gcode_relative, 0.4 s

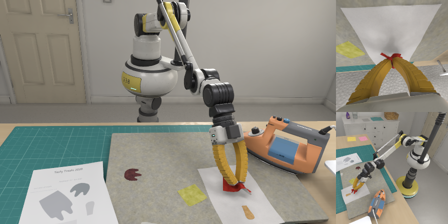R 518 796 959, 33 55 -77, -86 51 0, 3. Camera 1079 946 1473, -71 -52 -48, -62 78 6

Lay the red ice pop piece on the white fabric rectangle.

G91 G1 X-1.4 Y1.9 Z-28.3 A0.0 B0.0 C0.0 S6.0
